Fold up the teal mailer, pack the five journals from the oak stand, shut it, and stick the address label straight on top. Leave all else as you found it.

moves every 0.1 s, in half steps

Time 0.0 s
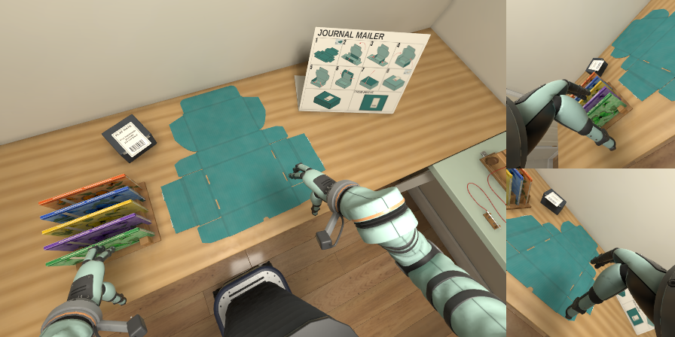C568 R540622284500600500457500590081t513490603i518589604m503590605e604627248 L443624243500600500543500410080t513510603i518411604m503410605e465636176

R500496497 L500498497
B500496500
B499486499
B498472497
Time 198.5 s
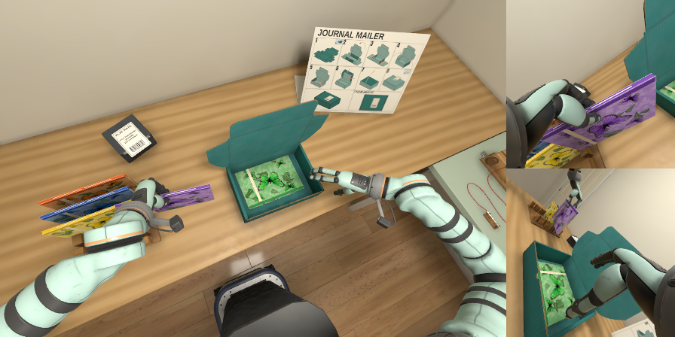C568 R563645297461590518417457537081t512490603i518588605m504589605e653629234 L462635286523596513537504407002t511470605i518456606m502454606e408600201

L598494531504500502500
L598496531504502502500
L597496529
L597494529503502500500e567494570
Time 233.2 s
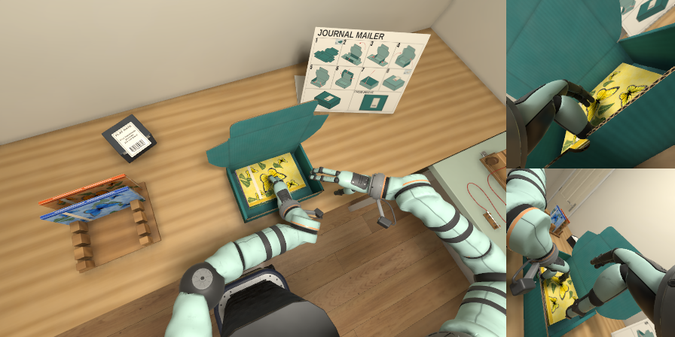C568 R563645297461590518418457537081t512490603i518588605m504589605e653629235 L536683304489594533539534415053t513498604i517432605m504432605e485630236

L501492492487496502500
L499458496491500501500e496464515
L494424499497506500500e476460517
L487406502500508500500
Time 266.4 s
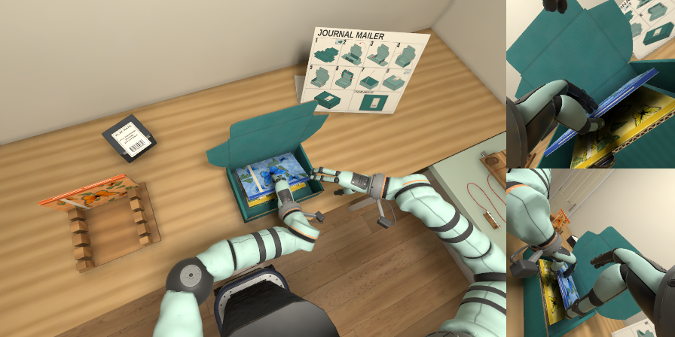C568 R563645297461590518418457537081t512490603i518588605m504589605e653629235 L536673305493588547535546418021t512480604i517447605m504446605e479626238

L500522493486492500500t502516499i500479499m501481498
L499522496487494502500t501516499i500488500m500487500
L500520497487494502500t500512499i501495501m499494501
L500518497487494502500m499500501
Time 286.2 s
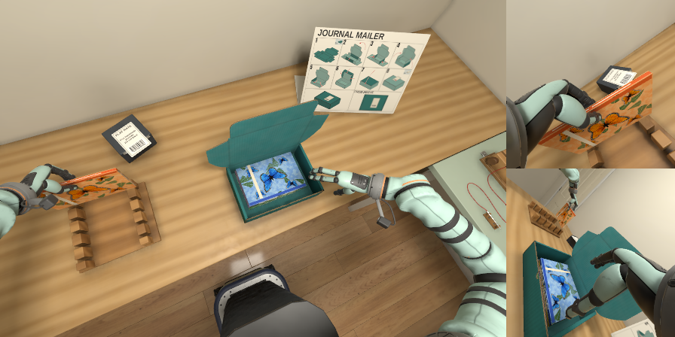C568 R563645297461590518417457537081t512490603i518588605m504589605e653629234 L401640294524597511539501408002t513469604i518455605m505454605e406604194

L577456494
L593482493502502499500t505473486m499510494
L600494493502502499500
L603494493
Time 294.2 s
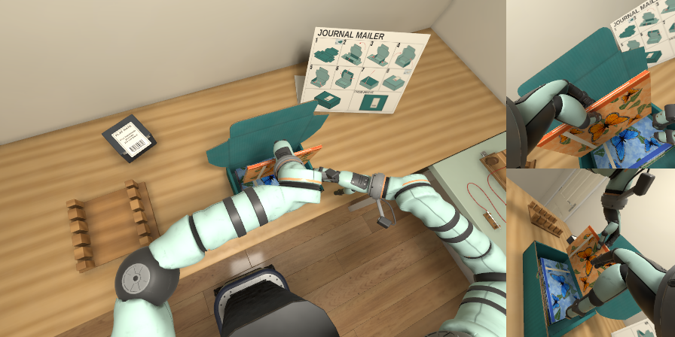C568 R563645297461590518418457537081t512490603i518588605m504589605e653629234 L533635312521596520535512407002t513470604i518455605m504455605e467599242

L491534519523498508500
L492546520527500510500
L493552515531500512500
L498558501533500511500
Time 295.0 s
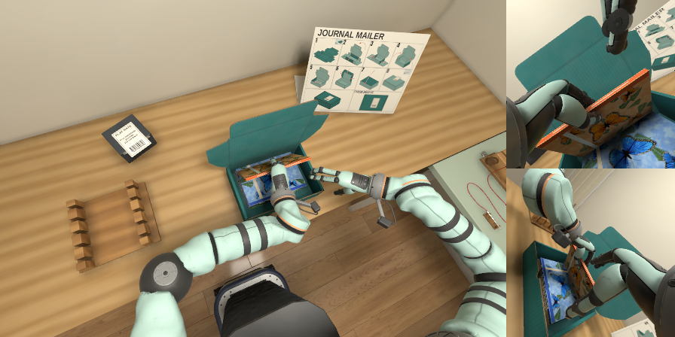C568 R563645297461590518418457537081t512490603i518588605m504589605e653629234 L533657313505580560530556423002t513470604i518455605m504455605e470617240

L504518482517500507500
L501508492510500503500
hold
L498498497
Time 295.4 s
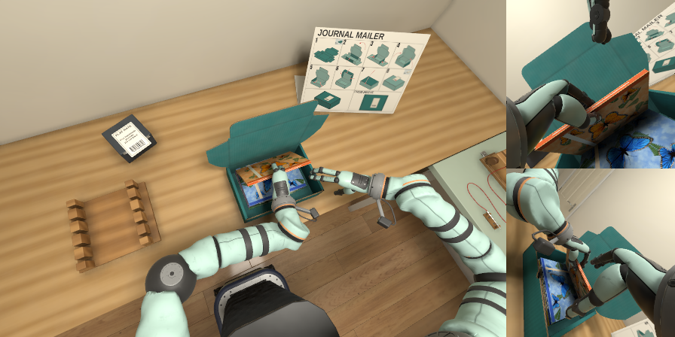C568 R563645297461590518418457537081t512490603i518588605m504589605e653629235 L533659312504576565528562426002t513470604i517456605m504455604e471620240

hold
hold
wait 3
L500506490494496502500t502481493i499513494m500506497
L504516482488494501500t500495499i500503499m500501500
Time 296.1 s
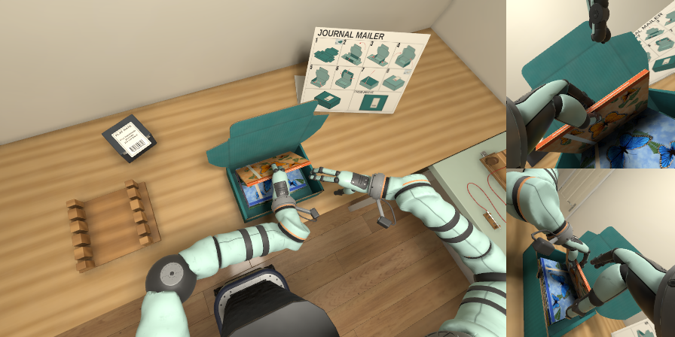C568 R563645297461590518418457537081t512490603i518588605m504589605e653629235 L533660311502577564529560426002t513471604i516456605m503455604e472621239

L508520480487494502500t500501500i501499500m500499500
L506520481485492503500i501498500m500498500
L504522485487492502500t501500499i500498500m500498500
L505522487487494502500t501500499i500497500m500498500
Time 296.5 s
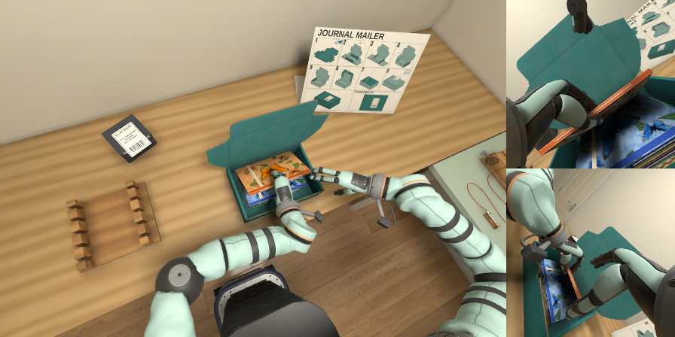C568 R563645297461590518418457537081t512490603i518588605m504589605e653629235 L535666307498583555532553421009t512475605i517453605m503452605e475625238

L504522488485494503500t501504499i500491500m500494500
L502524489485492503500t501509499i501485499m501490499e522504497
L500524493487492502500t501515499i501479499m501484499
L503520493487494502500t501521499i501481500m500480500
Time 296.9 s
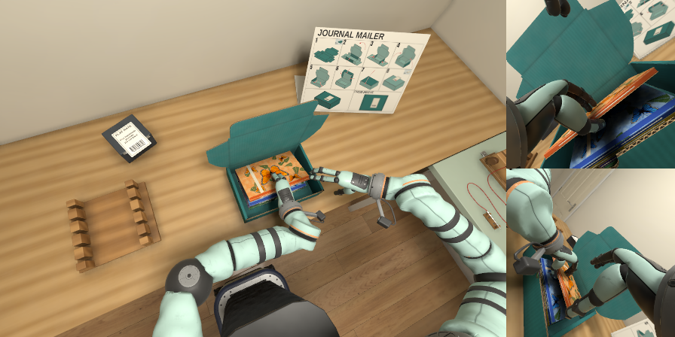C568 R563645297461590518418457537081t512490603i518588605m504589605e653629235 L536672305493589546535545418031t513484604i517439605m504442604e479627237

L501520494487494502500t501524498i500483500m500480501
L500520497486494500500t501524497i500486501m500482501
L499520498486494500500t502524494i500485499m500483500e522496499
L499516496487496502500t500508499i500489499m500487500e521488502
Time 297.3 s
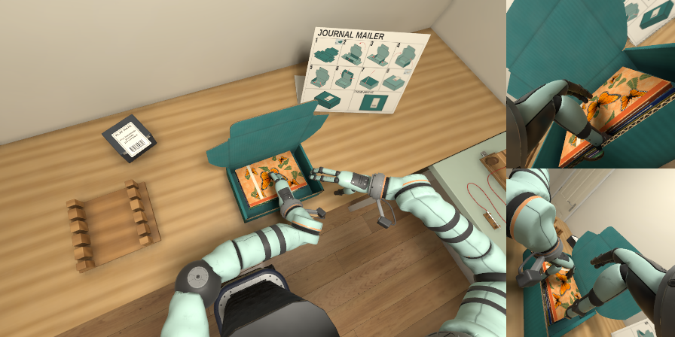C568 R563645297461590518418457537081t512490603i518588605m504589605e653629235 L536678305491593535539536415080t514513602i518418606m504418605e483627237

L500504493485496503500t499498502i500493499e520486503
L501490492487496502500t498493503
L499460496493500500500i500499500e498462514
L493428500498506501500e477440523
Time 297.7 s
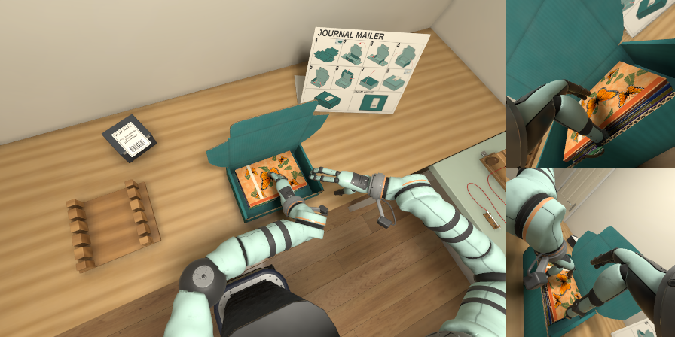C568 R563645297461590518418457537081t512490603i518588605m504589605e653629235 L536675304489596527540529413080t513512603i518411604m504410605e485622239

L480408497500512500500e452450519
L466404490500516500500e430460513
L443420475503518500500e409464506
L422438460503518500500e391470494
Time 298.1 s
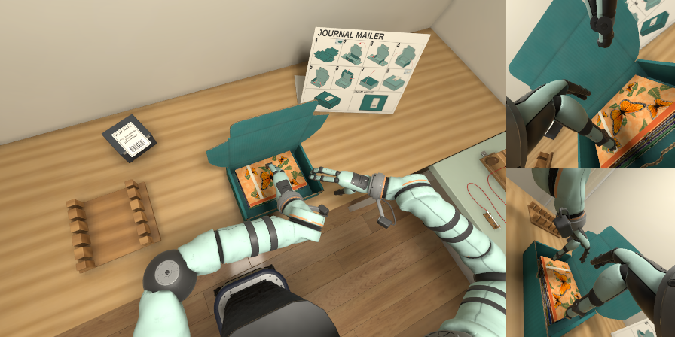C568 R563645297461590518418457537081t512490603i518588605m504589605e653629235 L529657301492595529530530409080t513511603i518411604m504410605e469612241

L413450454503518500500e384474482
L412456449503518500500e387474472
L411464448503520500500e386476461
L410470449503520500500e387478448
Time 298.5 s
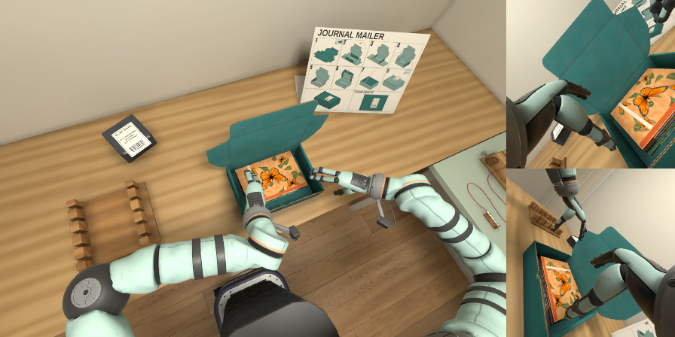C568 R563645297461590518418457537081t512490603i518588605m504589605e653629234 L510647291496594533516533407080t513511603i518411604m504410605e443607235

L407480448503520500500e388482432
L403488446503520500500e389484417
L403494446503520500500e396482405
L405498445503520500500e406482392
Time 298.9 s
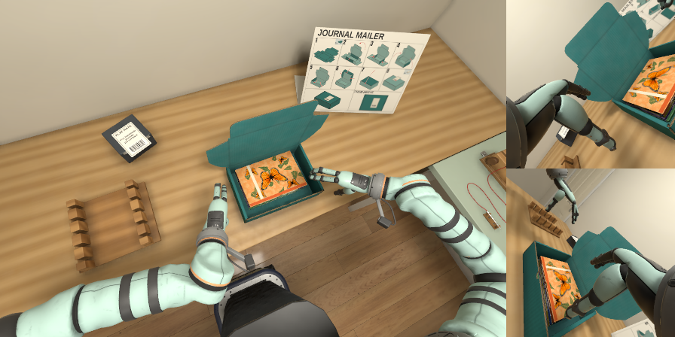C568 R563645297461590518418457537081t512490603i518588605m504589605e653629234 L490645279501593536501536407080t513511603i518411604m504410605e419603217

L405498445503520500500e416476378
L405498445503520500500e429470369
L405498445502522499500e442460360
L406498447503522498500e463458362
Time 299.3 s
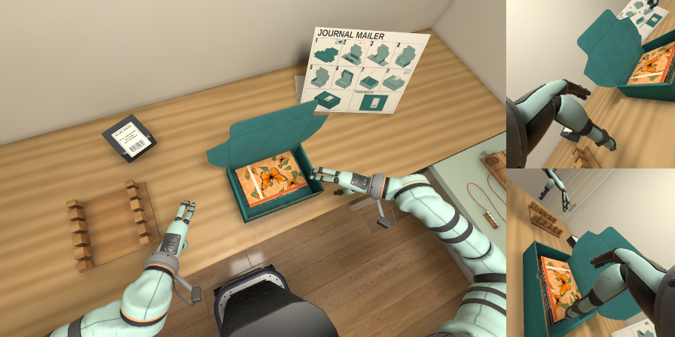C568 R563645297461590518418457537081t512490603i518588605m504589605e653629234 L469645268507593537486538408080t513511603i518411604m504410605e403596188

L406498447504522499500e478454366
L405498445503522500500
L405500445503522500500
L407500448503520500500
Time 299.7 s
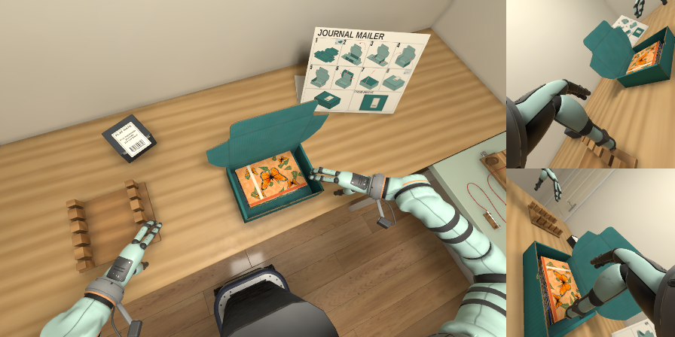C568 R563645297461590518418457537081t512490603i518588605m504589605e653629234 L449645256513591538471541413080t513511603i518411604m504410605e402586161

L420500456504516499500
L438498465503514498500
L468500479
L491502491
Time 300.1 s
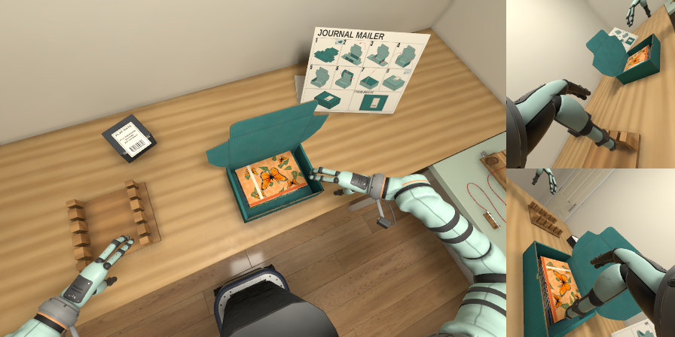C568 R563645297461590518417457537081t512490603i518588605m504589605e653629235 L436645249518590539464543417080t513511603i518411604m504410605e405580151

hold
L500498497
hold
hold
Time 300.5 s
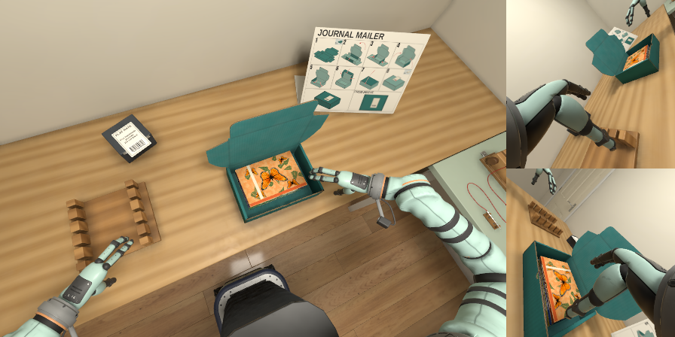C568 R563645297461590518417457537081t512490603i518588605m504589605e653629235 L436645248518591538464542417080t513511603i518411604m504410605e405580151

hold
hold
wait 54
B500492500
B500478500
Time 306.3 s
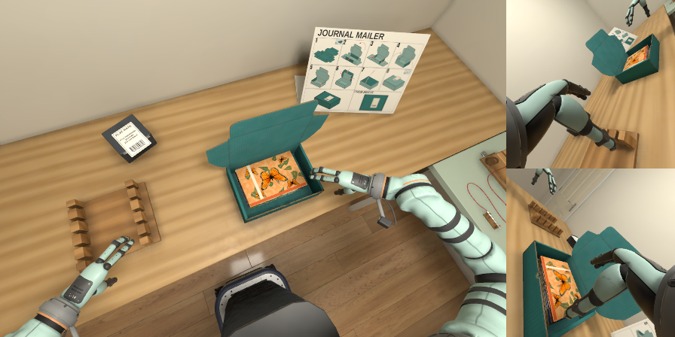C568 R564644297462591518417458537081t512490603i518588605m504589605e654629235 L437645249519590539464543417080t513511603i518411604m504410605e406580152

B500465500
B501454500
L514492502500500503500 B501446500
B500443499
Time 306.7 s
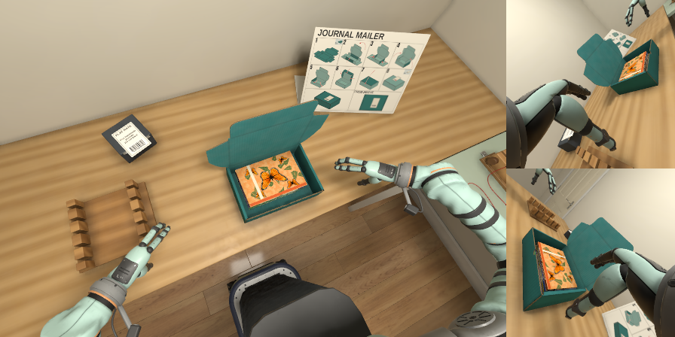C568 R586645306461590518418457537081t512490603i518588605m504589605e672629242 L459645258517591538463542417080t513511603i518411604m504410605e424579159

B500445499
L494498495 B501451500
B501461500
B500474500
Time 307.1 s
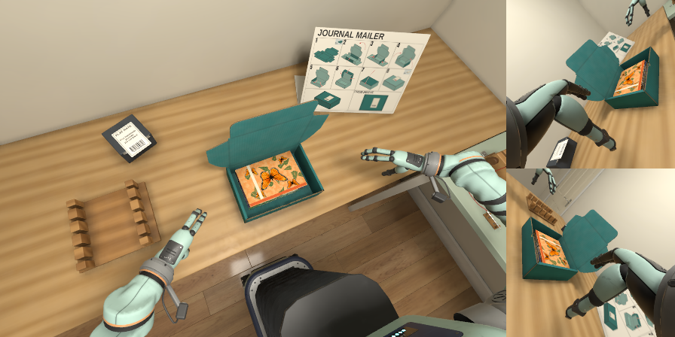C568 R605645313461590518418457537081t512490603i518588605m504589605e693629250 L478645265517591538463542417080t513511603i518411604m504410605e444579167

B500488500
hold
hold
hold
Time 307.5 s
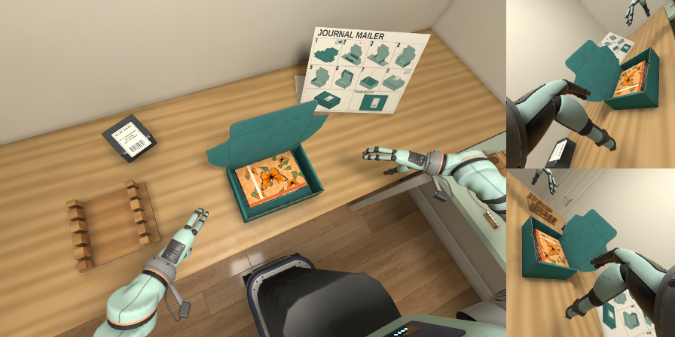C568 R604644313462591518417458537081t513490603i518588605m504589605e695629251 L477645265518591539463542417080t513511603i518411604m504410605e447579167

hold
hold
hold
hold
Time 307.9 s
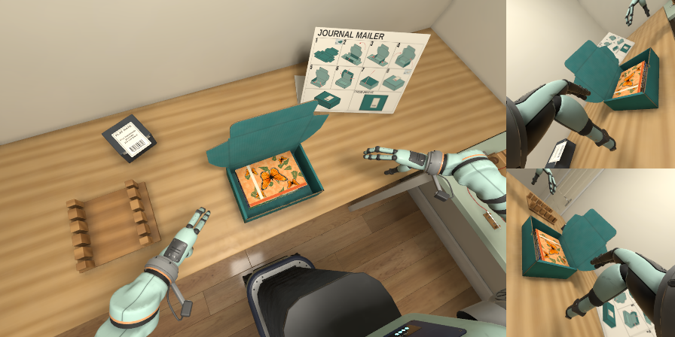C568 R606645313461590518418457537081t512490603i518588605m504589605e695629251 L478645265517591538463542417080t513511603i518411604m504410605e447579168

hold
hold
hold
hold
